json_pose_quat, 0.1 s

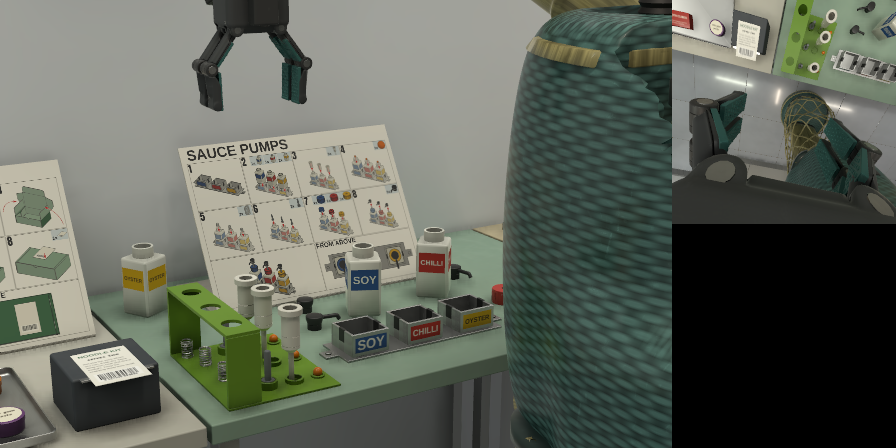R 380 340 437, 0 0 -100, -5 -100 0, 97. Camera -858 918 660, 84 -47 -27, -49 -87 -1
{"arm": {"position": [0.380, 0.340, 0.437], "rotation": [0.001, -1.000, 0.027, -0.001], "gripper": 0.097}}

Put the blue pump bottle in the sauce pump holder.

{"arm": {"position": [0.411, 0.305, 0.410], "rotation": [0.001, -0.999, 0.046, -0.001], "gripper": 0.089}}
